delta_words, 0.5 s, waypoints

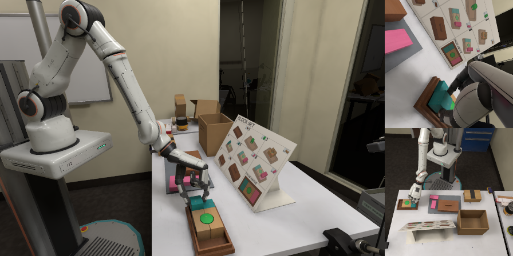R -5 476 564, 9 89 -45, 98 0 20, 22, tips 22 37 176, 22 97 178, 9 64 89, -15 61 80, -31 59 73. Camera 1295, -1 34 94, 100 4 0

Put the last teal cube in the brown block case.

R down 7 near 1 tipaway 0 close 15t501516496i502485497m500500500r500500500l501500500
